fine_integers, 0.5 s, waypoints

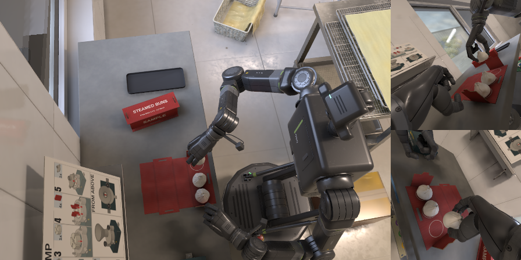R 430 -51 104, 16 -6 -98, 77 63 9, 39, tips 15 20 124, 24 75 126, 6 73 126, -10 41 65, -21 39 59. L 407 161 89, 48 -51 -72, -50 52 -70, 14, tips 17 -26 106, 17 -68 108, 6 -43 74, -10 -40 66, -21 -39 59. Base. Camera 519 437 1443, -6 -41 -91, -100 9 3
42987,-5095,10418,12789,26741,195,3859,1485,2012,12420,2368,7451,12568,600,7289,12586,-982,4056,6518,-2099,3909,5881,40721,16078,8922,-9964,24871,-10146,1405,1712,-2647,10631,1715,-6767,10765,609,-4336,7440,-950,-3989,6600,-2110,-3896,5915,0,0,0

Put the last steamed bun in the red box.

42975,-5312,10350,12790,26746,209,3715,1467,2153,12397,2366,7385,12563,601,7332,12545,-956,3995,6546,-2069,3911,5895,40737,16098,8909,-9960,24943,-10055,1456,1705,-2626,10656,1703,-6759,10762,606,-4340,7459,-973,-3977,6588,-2061,-3901,5989,-33,-65,-2
